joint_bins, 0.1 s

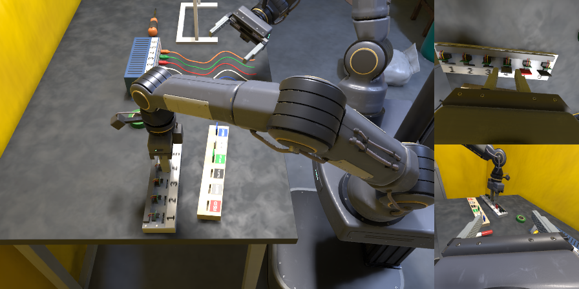R joints 27 11 0 124 79 65 19, 442 -177 979, 55 82 -15, 81 -49 31, 110. L joints -1 46 19 73 146 -72 35, 565 136 856, 0 -1 -100, 11 -99 1, 36. Torso joints 401. Camera 393 639 1517, 7 -65 -76, -99 -10 0

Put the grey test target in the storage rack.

128 128 128 128 128 128 128 255 128 129 128 129 128 129 128 83 128
